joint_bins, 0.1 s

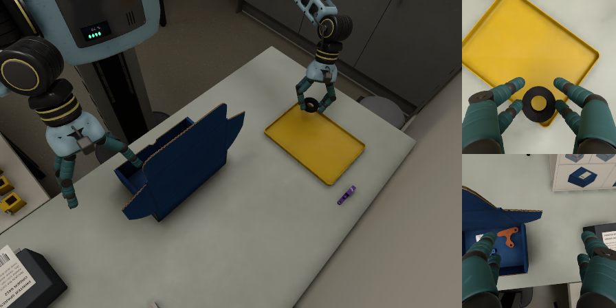R joints 109 57 -90 116 -95 89 -35, 497 -207 235, 41 -2 -91, 7 -100 6, 112, tips 19 -66 131, 19 66 131, -19 66 131, -19 -66 131. L joints 84 74 -90 85 -76 65 -130, 540 397 75, 28 -30 -91, -73 -69 0, 38, tips 19 27 131, 19 -27 131, -19 -31 132, -19 31 132. Torso joints 613. Base. Camera 820 -186 739, -37 35 -86, 61 79 6

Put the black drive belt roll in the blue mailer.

128 128 128 128 128 128 128 255 128 128 128 128 128 128 128 128 128 128 128 128 128 128 128 128 128 128 128 88 128 128 128 128 128 128 128 129 127 128 127 127 128 128 128 128
